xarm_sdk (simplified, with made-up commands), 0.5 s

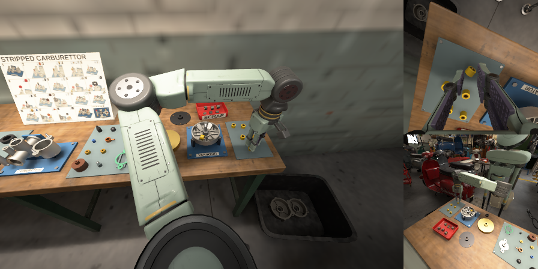R 578 -240 56, 5 2 -100, -39 92 -1, 24. Base. Head -5 46. Camera 236 -7 483, 69 -6 -72, -9 -100 0
arm.set_servo_cartesian([577.5, -240.2, 55.8, -179.6, 3.2, -157.2])
arm.set_gripper_position(170)
base.move(0.0, 0.0, 0.0)
head.move(-5.2, 46.4)

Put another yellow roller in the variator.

arm.set_servo_cartesian([582.5, -242.2, 58.3, -179.7, -15.3, -113.4])
base.move(0.1, 0.0, 0.0)
